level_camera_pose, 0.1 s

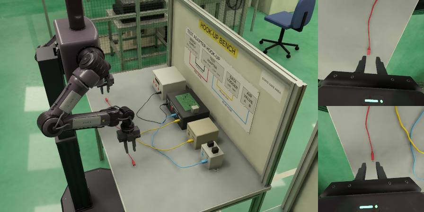R -143 1143 1098, 7 98 -19, 93 0 36, 29. L -348 1141 1619, -9 98 19, -90 0 -43, 29. Base. Camera 1237, 0 61 79, 100 0 0
R464786524507598481593500536029 L413785655491598519410500457029 B500500500

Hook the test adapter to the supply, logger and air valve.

R463785525507598481593500536029 L411785655491598519410500457029 B501500500
